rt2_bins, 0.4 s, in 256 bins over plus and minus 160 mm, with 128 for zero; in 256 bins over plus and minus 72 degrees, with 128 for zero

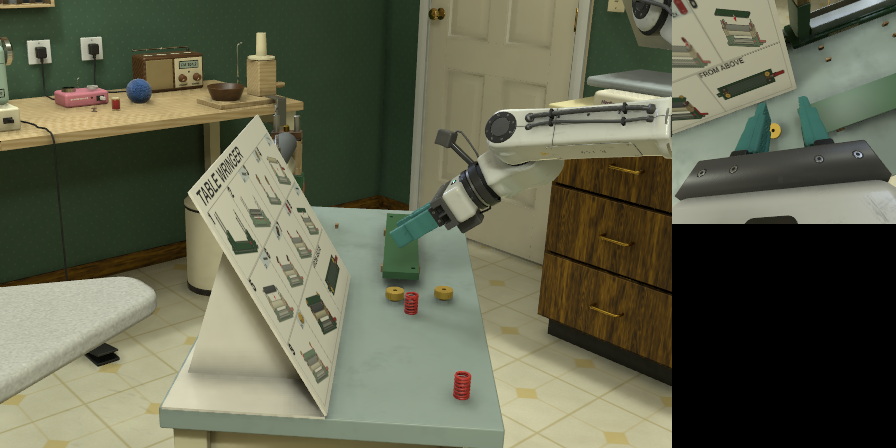R 618 307 101, 76 22 -61, 27 -96 0, 38. Base. Camera 76 1376 517, 50 -80 -32, -84 -53 2

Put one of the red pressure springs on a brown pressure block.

0 83 164 110 128 127 125 152 128 128 128
